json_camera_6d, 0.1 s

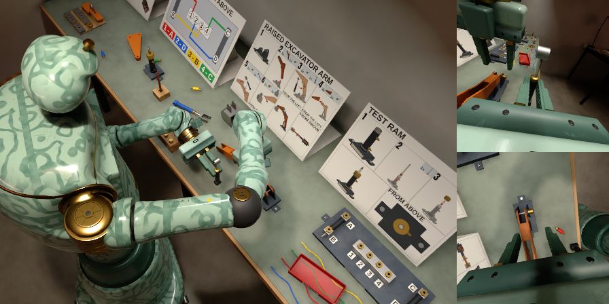R 80 62 1303, 11 65 75, -79 52 -34, 50. L -38 57 1294, 61 76 -24, -78 52 -34, 14. Base. Camera 1267, 0 -54 -84
{"right": {"position": [0.080, 0.062, 1.303], "rotation": [0.608, 0.550, -0.572, -0.786, 0.518, -0.337], "gripper": 0.050}, "left": {"position": [-0.038, 0.057, 1.294], "rotation": [0.127, -0.396, -0.909, -0.784, 0.522, -0.337], "gripper": 0.014}, "base": [0.000, 0.000, 0.000]}

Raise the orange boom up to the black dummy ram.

{"right": {"position": [0.065, 0.028, 1.325], "rotation": [0.608, 0.550, -0.572, -0.786, 0.518, -0.337], "gripper": 0.050}, "left": {"position": [-0.039, 0.056, 1.294], "rotation": [0.126, -0.398, -0.909, -0.784, 0.522, -0.337], "gripper": 0.000}, "base": [0.000, 0.000, 0.000]}
